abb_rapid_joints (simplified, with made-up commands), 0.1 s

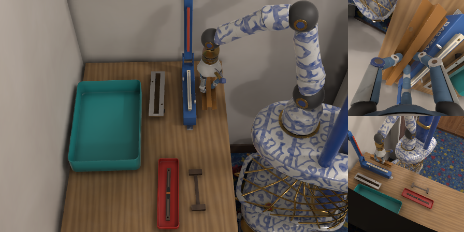R joints 17 10 19 117 -4 53 -15, 435 -1 88, 1 0 -100, 95 33 1, 26, tips 0 -17 148, 19 14 150, -18 13 149. Torso joints 398. Camera 159 1132 1448, 21 -56 -80, -94 -33 -2
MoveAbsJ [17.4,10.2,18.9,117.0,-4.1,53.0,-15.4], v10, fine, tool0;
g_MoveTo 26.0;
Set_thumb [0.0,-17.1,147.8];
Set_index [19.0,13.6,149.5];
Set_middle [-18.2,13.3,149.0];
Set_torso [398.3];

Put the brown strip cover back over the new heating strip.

MoveAbsJ [15.5,12.8,19.3,107.7,-4.8,60.1,-13.2], v400, fine, tool0;
g_MoveTo 11.2;
Set_thumb [0.0,-7.6,143.7];
Set_index [17.7,8.8,148.7];
Set_middle [-15.9,7.5,147.6];
